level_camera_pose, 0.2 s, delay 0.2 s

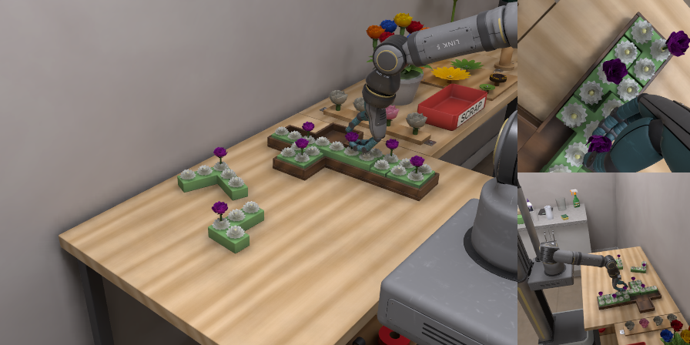R 196 562 1145, -56 61 56, 40 79 -46, 17, tips 12 25 105, 18 54 105, 3 55 105. Base. Camera 647, -1 49 87, 100 1 0
R549641536444561556540579454017t500500500i500500500m500500500 B500500500

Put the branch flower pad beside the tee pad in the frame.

R549643536444561556540579454002t500504499i500498499m500498499
